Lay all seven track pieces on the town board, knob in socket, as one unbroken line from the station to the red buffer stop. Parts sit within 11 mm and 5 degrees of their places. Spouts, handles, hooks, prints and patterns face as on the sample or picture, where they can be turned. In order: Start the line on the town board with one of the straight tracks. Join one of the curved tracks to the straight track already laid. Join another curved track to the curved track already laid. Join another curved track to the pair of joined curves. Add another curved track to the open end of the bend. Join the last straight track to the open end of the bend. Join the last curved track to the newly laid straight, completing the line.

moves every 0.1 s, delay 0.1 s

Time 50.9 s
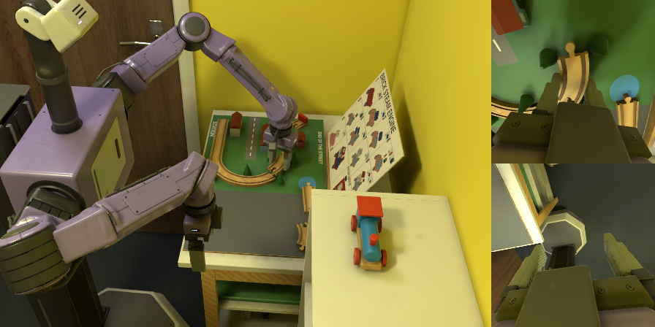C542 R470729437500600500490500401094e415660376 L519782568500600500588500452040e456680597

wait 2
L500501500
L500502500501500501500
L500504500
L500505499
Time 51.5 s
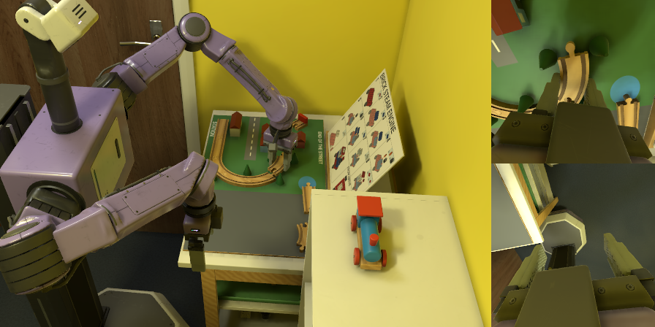C542 R470729437500600500490500401094e415660376 L519783568500600500588500452040e456681596

L500506500
L500507500
L499507500
L499508499
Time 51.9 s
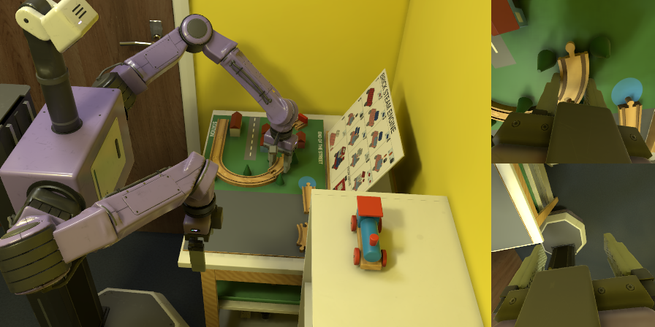C542 R470729437500600500490500401094e415660376 L519785568499600500588501452040e457681595

L499507499
hold
hold
hold
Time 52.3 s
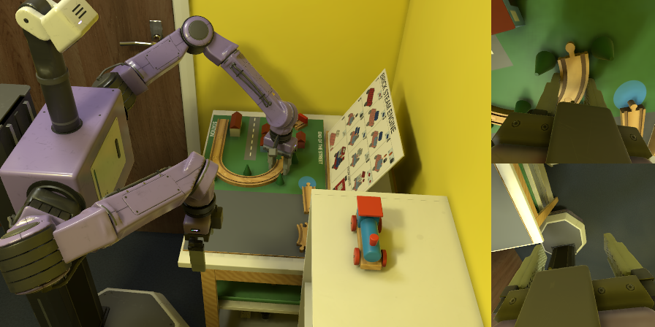C542 R470729437500600500490500401094e415660376 L519787568499600500588501452040e458682595

L500500500500501499512
hold
hold
L500500500500500500500
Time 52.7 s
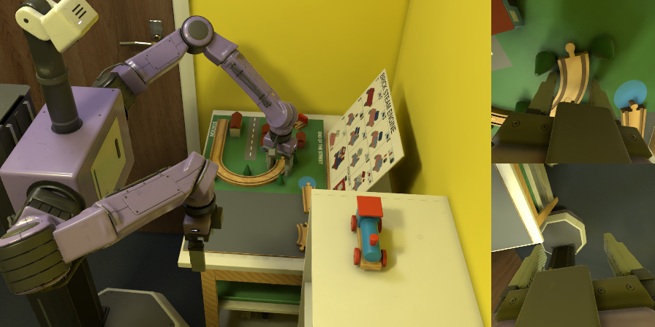C542 R470729437500600500490500401094e415660376 L519787568500600500587500452052e458682595

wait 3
L500496500
L500490500
L501478498500499500500e493492504
L503467495500498500500e492487503
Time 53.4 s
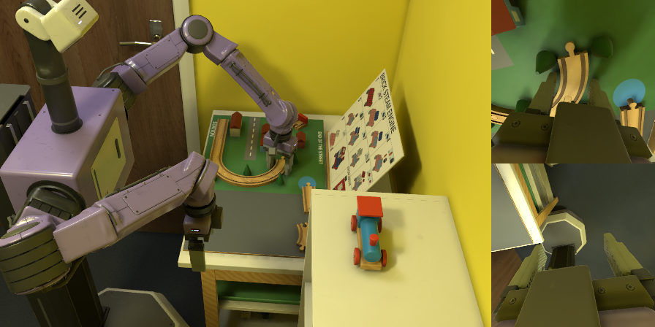C542 R470729437500600500490500401094e415660376 L519786568500600500588500452052e457681595

L509459485500495500500e497484495
L515459473500492500508
L523468459500486500500
L529479448500481500500
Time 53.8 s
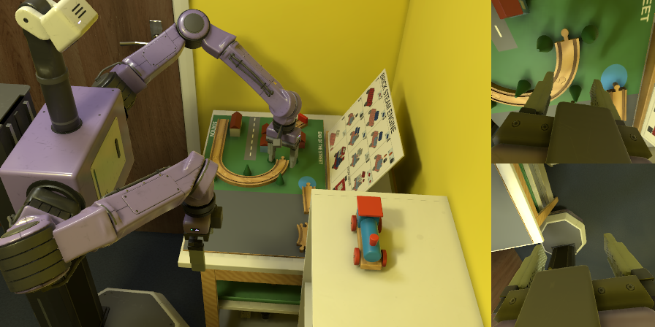C542 R470729437500600500490500401094e415660376 L522774563500600500590500457060e456677594

L532489441500477500500
L534495438500475500500e530506445
L533500440499476500500
L530503444499479500500
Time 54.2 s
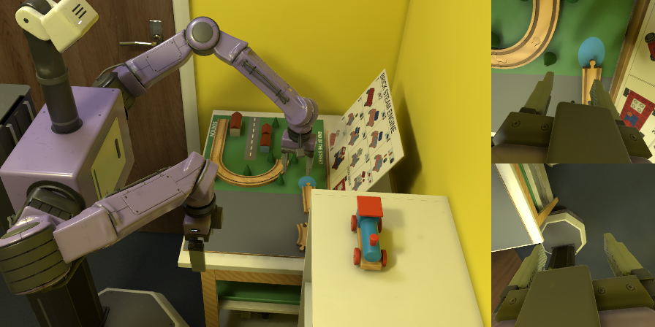C542 R470729437500600500490500401094e415660376 L532770545500600501598501480060e465675579

L524507455499484499500
L518510467500490499500
L511511480500494499500
L505511490
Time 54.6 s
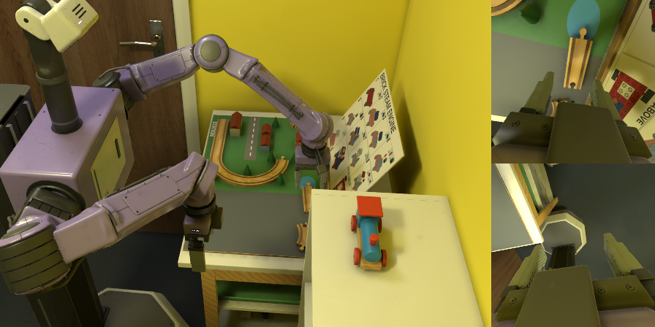C542 R470729437500600500490500401094e415660376 L540772531499600500600501497060e471680565

L502508497
L501505500
hold
L500501500
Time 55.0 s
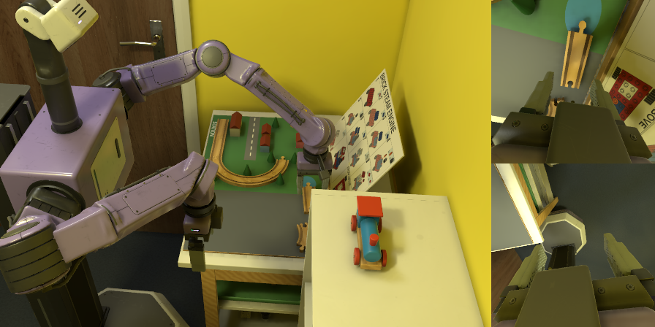C542 R470729437500600500490500401094e415660376 L541774530500600500600500499060e473682562

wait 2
L500505500
L500512500
L500521500
L500527500
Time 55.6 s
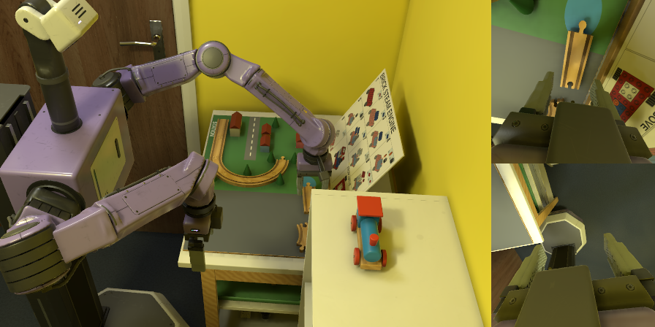C542 R470729437500600500490500401094e415660375 L541776530500600500600500499060e473683562

L500528500
L499525500e504517499
L500518500
L500512500
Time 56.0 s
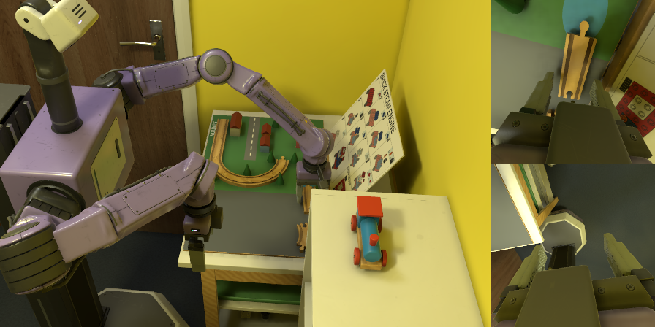C542 R470729437500600500490500401094e415660375 L541784530500600500600500499060e474688560

hold
hold
hold
L500500500500500500468
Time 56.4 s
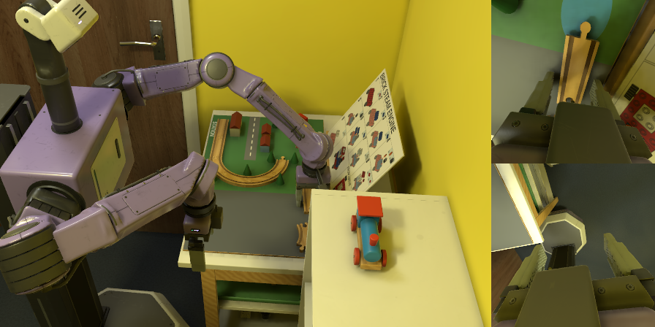C542 R470729437500600500490500401094e415660376 L541787530500600500600500499060e475690560

hold
hold
hold
hold
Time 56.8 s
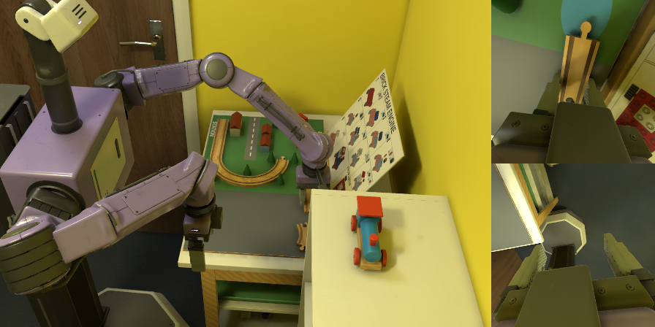C542 R470729437500600500490500401094e415660376 L541787530500600500600500499039e475691560

hold
L499495500
L499489501
L499476503
L497464508
L494458521
